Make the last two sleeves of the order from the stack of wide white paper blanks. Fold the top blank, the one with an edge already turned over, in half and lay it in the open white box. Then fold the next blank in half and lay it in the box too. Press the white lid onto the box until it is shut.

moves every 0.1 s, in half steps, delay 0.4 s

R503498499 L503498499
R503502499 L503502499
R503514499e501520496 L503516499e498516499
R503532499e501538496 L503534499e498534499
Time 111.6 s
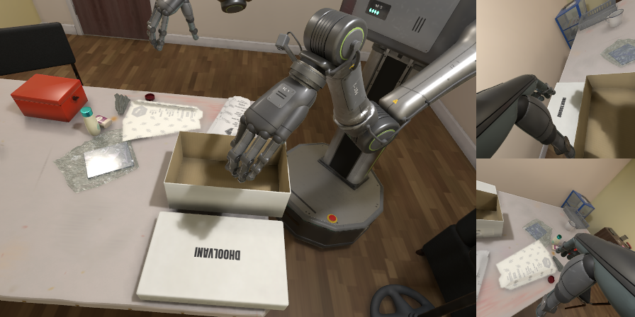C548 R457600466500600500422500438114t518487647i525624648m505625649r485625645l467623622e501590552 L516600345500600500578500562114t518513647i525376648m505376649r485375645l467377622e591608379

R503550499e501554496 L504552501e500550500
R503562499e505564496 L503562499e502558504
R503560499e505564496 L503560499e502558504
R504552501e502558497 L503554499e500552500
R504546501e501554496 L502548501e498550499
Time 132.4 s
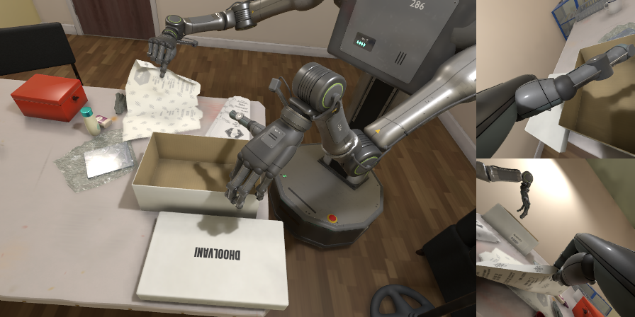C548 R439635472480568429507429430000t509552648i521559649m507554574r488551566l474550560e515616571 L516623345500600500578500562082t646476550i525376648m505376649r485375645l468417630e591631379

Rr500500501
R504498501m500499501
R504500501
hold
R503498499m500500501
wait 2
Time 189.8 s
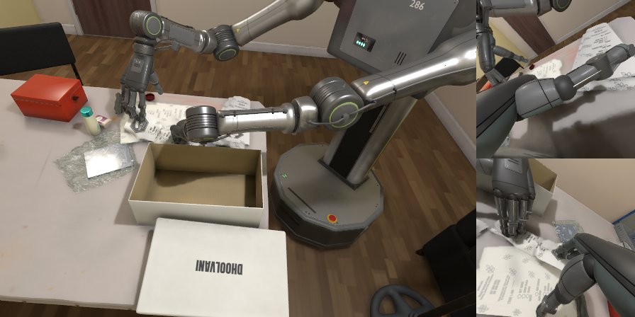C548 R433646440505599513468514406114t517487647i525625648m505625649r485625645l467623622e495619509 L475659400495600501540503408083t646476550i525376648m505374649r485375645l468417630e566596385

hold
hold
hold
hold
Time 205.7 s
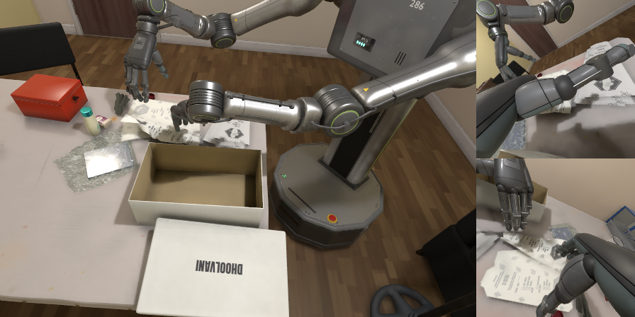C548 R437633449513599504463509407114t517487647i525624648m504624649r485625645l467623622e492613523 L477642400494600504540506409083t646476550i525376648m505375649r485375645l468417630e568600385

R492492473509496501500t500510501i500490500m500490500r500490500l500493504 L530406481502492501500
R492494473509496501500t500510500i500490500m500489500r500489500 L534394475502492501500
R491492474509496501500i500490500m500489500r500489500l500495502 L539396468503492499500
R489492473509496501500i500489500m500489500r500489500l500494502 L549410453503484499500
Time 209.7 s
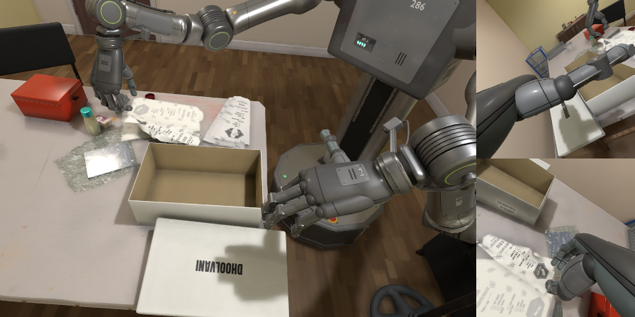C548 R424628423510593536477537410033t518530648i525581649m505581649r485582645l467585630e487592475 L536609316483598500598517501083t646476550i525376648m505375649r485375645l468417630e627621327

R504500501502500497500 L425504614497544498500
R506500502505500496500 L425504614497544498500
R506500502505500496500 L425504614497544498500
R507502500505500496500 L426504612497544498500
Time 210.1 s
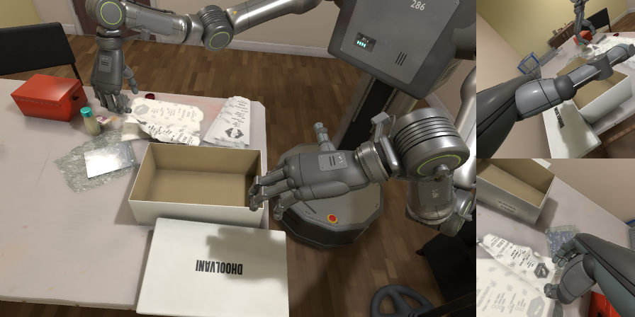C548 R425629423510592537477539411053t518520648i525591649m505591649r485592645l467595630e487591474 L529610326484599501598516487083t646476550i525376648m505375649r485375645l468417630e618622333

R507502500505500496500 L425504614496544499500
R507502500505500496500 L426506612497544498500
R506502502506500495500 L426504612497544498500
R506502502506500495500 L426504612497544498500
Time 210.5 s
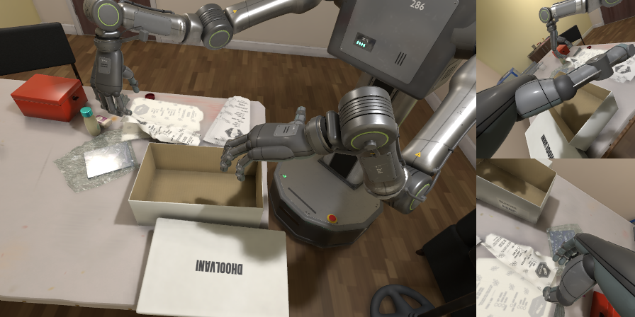C548 R425629423512591540478541412061t518516648i525595649m505596649r485596645l467598630e487589473 L516611345486599503591514462083t646476550i525376648m505375649r485375645l468417630e601621347

R507502500505500496500 L426504612497544498500
R507500500505500496500 L428506610497544498500
R507500500 L430510607497544501500
R507498500504500498500 L435526596497540501500
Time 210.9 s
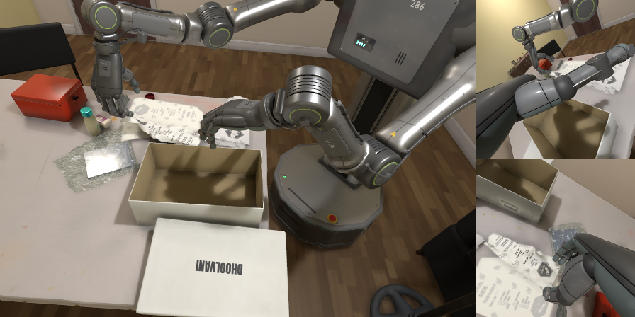C548 R425630423515589542479545413061t518516648i525595649m505596649r485596645l467598630e487587470 L503613365489599504578511438083t646476550i525376648m505375649r485375645l468417630e586616361

R507500500504500498500 L443546580497532501500
L456568557498522499500
R507498500501500498500 L467586538497514501500
L475598522499508502500
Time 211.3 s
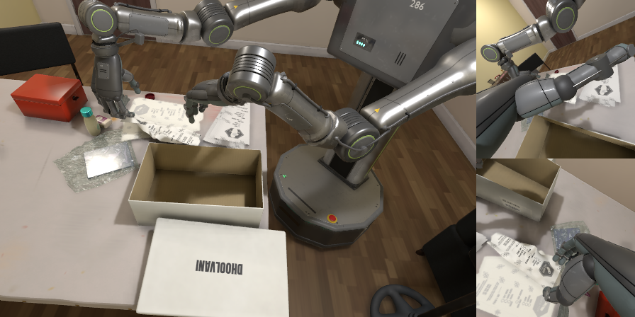C548 R426631423518588545480548414061t518516648i525595649m505596649r485596645l467598630e487584468 L489614384493600504558508419083t646476550i525376648m505375649r485375645l468417630e574606373

L478602514499506502500
L481602511499504502500
L483596510497504501500
L490576508
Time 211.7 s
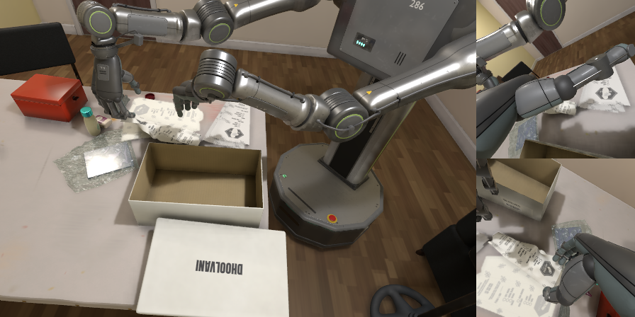C548 R426631423519586547481550415061t518516648i525595649m505596649r485596645l467598630e487583467 L480625396495600504544506410083t646476550i525376648m505375649r485375645l468417630e569600381

L495554504499502502500
L502538501
L503528499
L506524499
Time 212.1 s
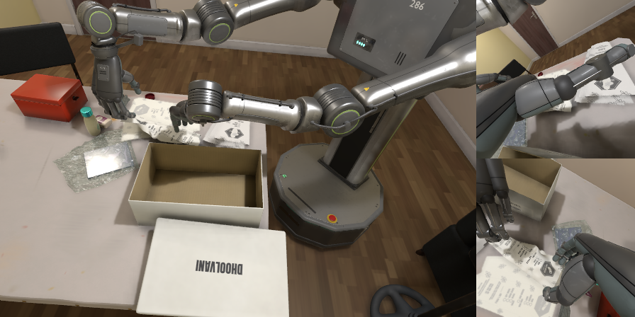C548 R426631423519586547481550415061t518516648i525595649m505596649r485596645l467598630e487583467 L476643399495600503541505409083t646476550i525376648m505375649r485375645l468417630e568599384

L506524499
L507524500
L506522502497500501500
L506522502
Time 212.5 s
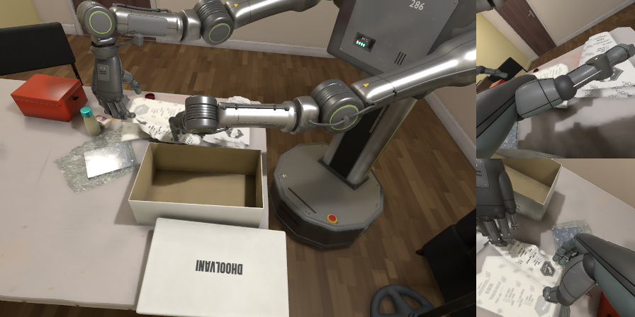C548 R426631423519586546481550415061t518516648i525595649m505596649r485596645l467598630e487583467 L475652400495600503540504408083t646476550i525376648m505375649r485375645l468417630e567597385

L506520502
L507514500
hold
R504498501
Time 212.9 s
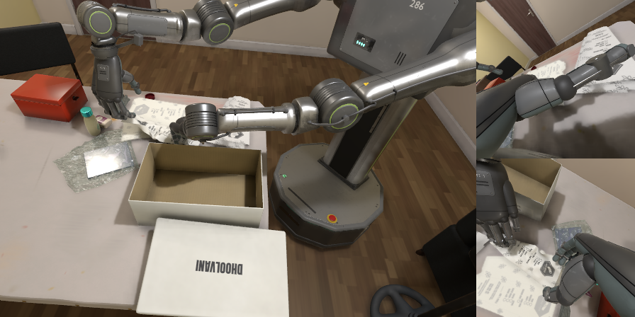C548 R426631423519586546481550415061t518516648i525595649m505596649r485596645l467598630e487583467 L474657400495600502540504408083t646476550i525376648m505375649r485375645l468417630e566596385

hold
hold
hold
hold
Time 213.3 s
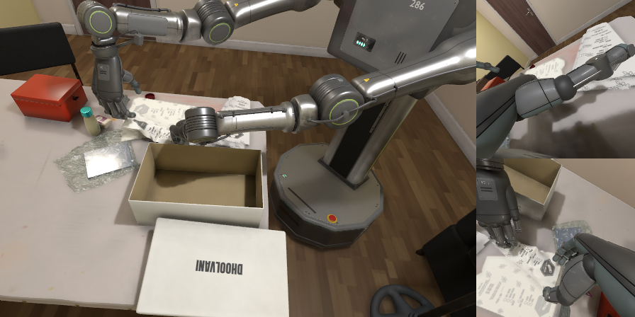C548 R426631423519587546481550415061t518516648i525595649m505596649r485596645l467598630e487583467 L474659400495600502540504408083t646476550i525376648m505375649r485375645l468417630e565593385

hold
R506498502
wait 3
R504510498
R503524495
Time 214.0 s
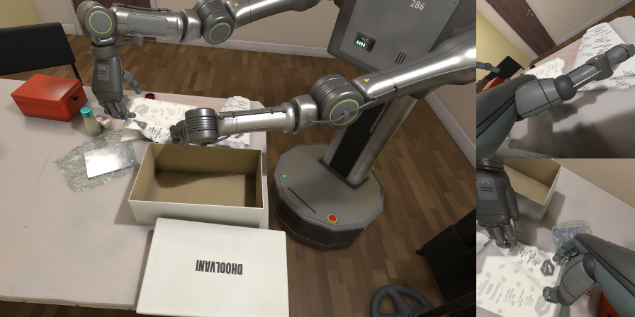C548 R426631423519587546481550415061t518516648i525595649m505596649r485596645l467598630e487582467 L474659400494600503540505408083t646476550i525376648m505375649r485375645l468417630e565593385

R503536492
R503538495
R503536499
R502532504
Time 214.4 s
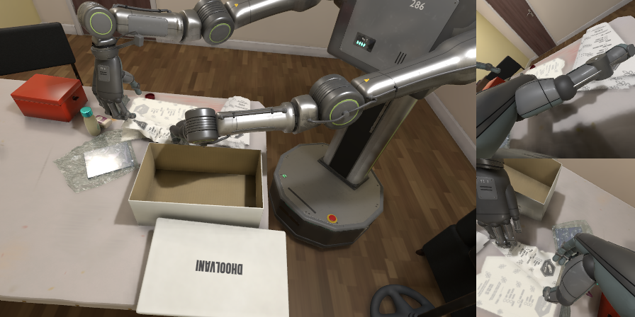C548 R426633423519587546481550415061t518516648i525595649m505596649r485596645l467598630e487583467 L474659400494600503540505408083t646476550i525376648m505375649r485375645l468417630e565593385

R502528508
R502526511
R502524511
R502522511
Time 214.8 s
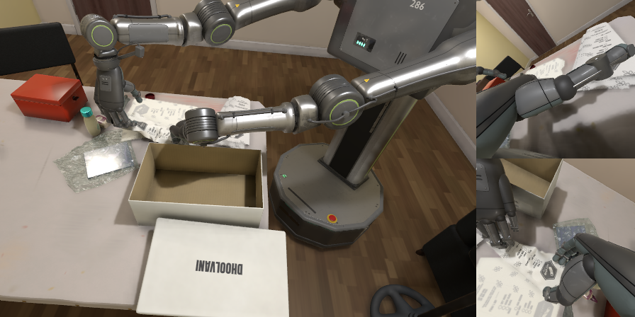C548 R426639422519586547481550415061t518516648i525595649m505596649r485596645l467598630e488583465 L474659400494600503540505408083t646476550i525375648m505375649r485375645l468417630e565593385

R503520514
R503518514
R503518517
R502514516
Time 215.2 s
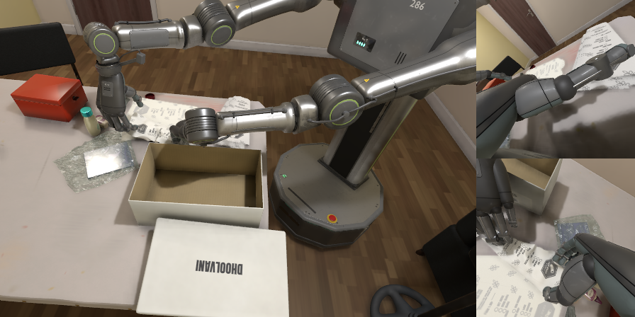C548 R425645423519586547481550415061t518516648i525595649m505596649r485596645l467598630e488584465 L474659400494600503540505408083t646476550i525376648m505375649r485375645l468417630e565593385

R504510512
hold
hold
hold
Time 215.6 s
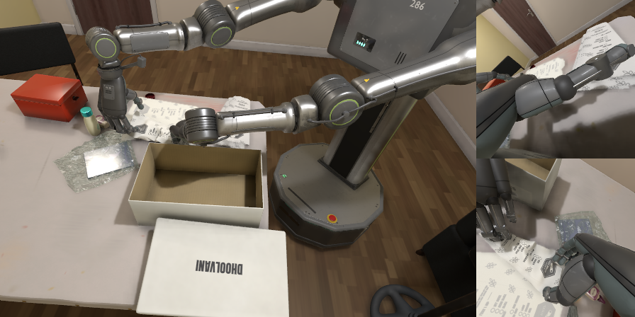C548 R425648425519586546481550415062t518516648i525595649m505596649r485596645l467598630e488585466 L474659400494600503540505408083t646476550i525376648m505375649r485374644l468417630e565593385

R507500507493500503500t500499500i500501500m500501500r500501500l500501500
R508504510485500504500t500495500i500505500m500505500r500504500l500505500
R510506514479500505500t500492500i500509500m500510500r500508500l501505500
R509508516473500508500t500490500i500512499m500514499r500510500l501507499
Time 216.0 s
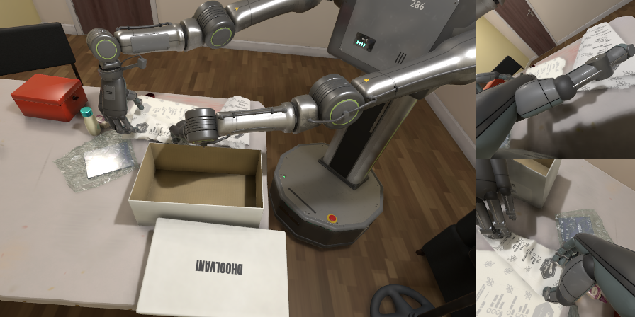C548 R424649426519587546481549415061t518516648i525595649m505595649r485596645l467598630e488586467 L474659400494600503540505408083t646476550i525376648m505375649r485374644l468417630e565593385

R509512518466500511500t500490500i500514499m500516499r500510500l501507499
R510512521461498512500i500512499m500507500
R511510519462498510500i500503500m500500501
R507506514473498508500i500498501l499503499
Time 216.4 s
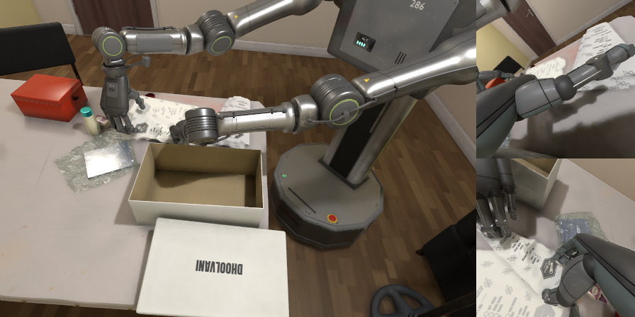C548 R425650427516591538480541411073t518511648i525601649m505602649r485602645l467603630e488595473 L474659400494600503540505408083t646476550i525376648m505375649r485374644l468417630e565593385

hold
R504498501494500501500m500499500
hold
Ri500499500
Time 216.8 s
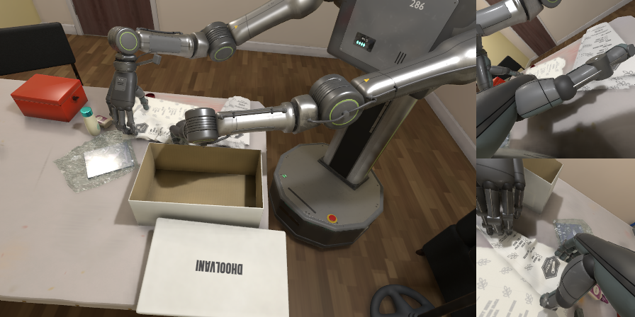C548 R425653430509598518479520404092t518502648i525613648m505611649r485610645l468609629e491609490 L474659400494600503540505408083t646476550i525376648m505375649r485374644l468417630e565593385

hold
hold
hold
R501498498
hold
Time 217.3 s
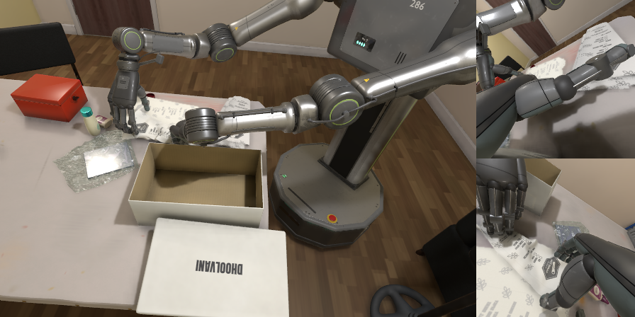C548 R426653430508599514479515404090t518502648i525610649m505610649r485610645l467612628e491612494 L474659400494600503540505408083t646476550i525376648m505375649r485374644l468417630e565593385

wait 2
Rt500495500
Rt498490500
Rt498490500
Rt498490499
hold
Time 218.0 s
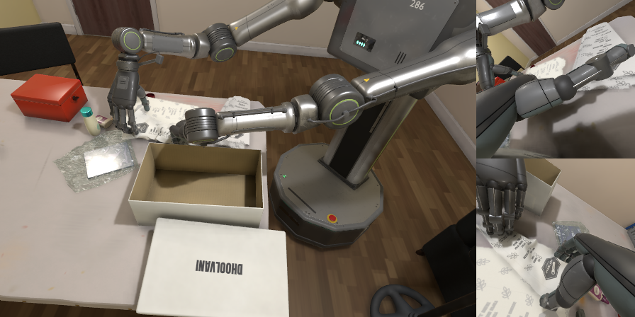C548 R426653430508599514479516404090t518502648i525610649m505610649r485610645l467612628e491612494 L474659400494600503540505408083t646476550i525376648m505375649r485374644l468417630e565593385

hold
hold
hold
hold
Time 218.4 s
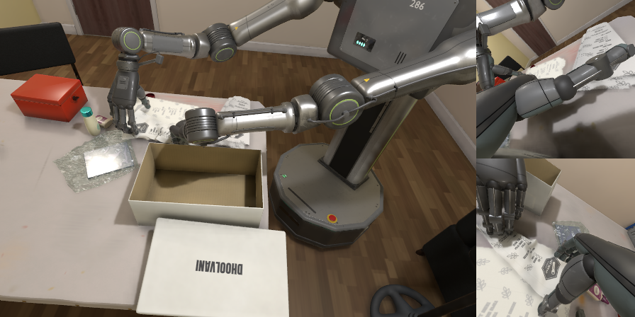C548 R426653430508599514479516404103t515489647i525610649m505610649r485610645l467612628e491612494 L474659400494600503540505408083t646476550i525376648m505375649r485374644l468417630e565593385

R502506504489500502500
R503514507478500504500
R505520511471500507500
R503518509469502506500
R503512507478502504500
hold
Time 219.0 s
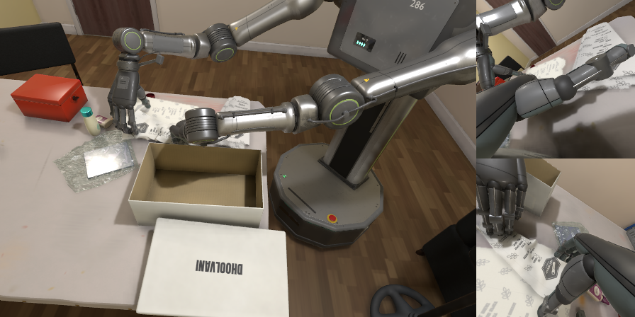C548 R426654430508599511479512403105t515487647i525610649m505610649r485610645l467612628e491613495 L474659400494600503540505408083t646476550i525376648m505375649r485374644l468417630e565593385

hold
R503500499
hold
hold
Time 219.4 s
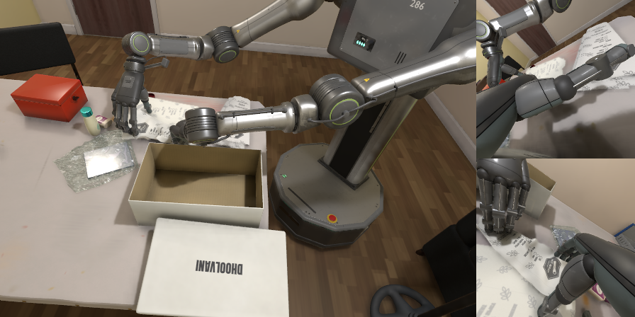C548 R426657430504600495478496403105t515487647i525610649m505610649r485610645l467612628e494618504 L474659400494600503540505408083t646476550i525376648m505375649r485374644l468417630e565593385

hold
Ri500484500m500485500r500483500l498495502
Ri500482500m500486500r499483500l496491503
Ri500482500m500486500r499484500
Ri500486500m500487500r500488500l499494501
Ri500487500m500488500l501496501
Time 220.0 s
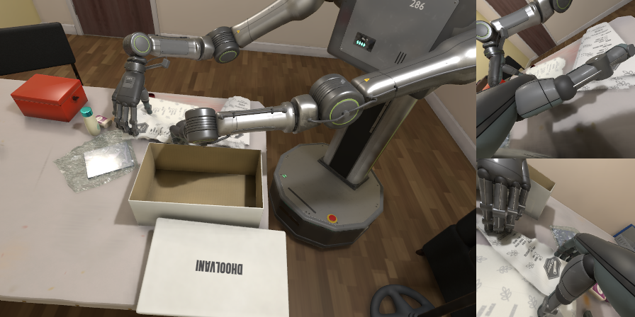C548 R426657430504600494478495403105t515487647i525610649m505610649r485610645l467612628e495619505 L474659400494600503540505408083t646476550i525376648m505375649r485374644l468417630e565593385

Rl501495500
Rl501495500
hold
Rl502495500
